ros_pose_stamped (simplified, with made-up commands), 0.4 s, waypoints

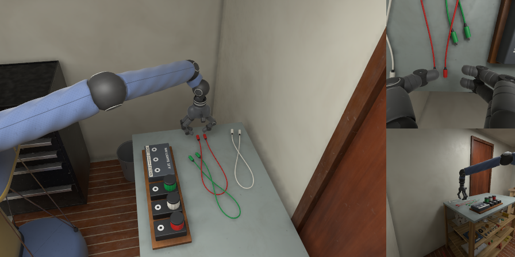R 987 62 95, -1 2 -100, -100 7 2, 44, tips 0 -35 161, 15 31 160, -15 31 160. Base. Camera 691 -934 1056, 20 71 -67, 97 -24 3
pose: {position: {x: 0.9871, y: 0.0615, z: 0.0947}, orientation: {x: -0.683, y: 0.730, z: 0.011, w: 0.000}}
gripper: {position: 0.0437}
thumb: {thumb_x: 0.0000, thumb_y: -0.0348, thumb_z: 0.1606}
index: {index_x: 0.0152, index_y: 0.0314, index_z: 0.1599}
middle: {middle_x: -0.0152, middle_y: 0.0314, middle_z: 0.1599}
base: {forward: 0.0000, left: 0.0000, turn_left: 0.000}

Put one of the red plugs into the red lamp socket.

pose: {position: {x: 1.0023, y: 0.0834, z: 0.0600}, orientation: {x: -0.681, y: 0.732, z: 0.009, w: 0.005}}
gripper: {position: 0.0377}
thumb: {thumb_x: 0.0000, thumb_y: -0.0307, thumb_z: 0.1591}
index: {index_x: 0.0152, index_y: 0.0265, index_z: 0.1580}
middle: {middle_x: -0.0152, middle_y: 0.0265, middle_z: 0.1580}
base: {forward: -0.0002, left: 0.0000, turn_left: 0.000}
